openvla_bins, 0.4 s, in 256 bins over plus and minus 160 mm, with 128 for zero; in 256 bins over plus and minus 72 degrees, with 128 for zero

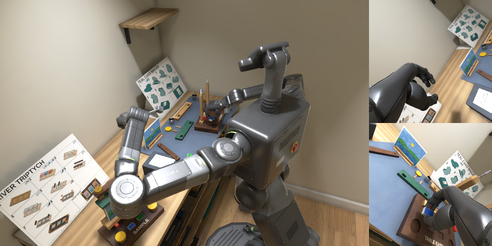R 160 -32 1556, -8 67 74, -93 -32 20, 14, tips 15 33 124, 24 62 125, 6 62 125, -10 42 56, -22 41 51. L -225 32 1134, -8 65 76, 53 67 -52, 24, tips 15 -27 124, 24 -66 125, 6 -66 125, -10 -41 66, -22 -40 59. Base. Camera 1860, -7 -80 -59

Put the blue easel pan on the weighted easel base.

147 116 177 136 123 130 0 128 128 128 128 128 128 128 128 128 128 128 128 128 128 128 128 128 128 128 128 128 64 128 128 128 128 128 128 128 128 128 128 128 128 128 128 128 128 128 128
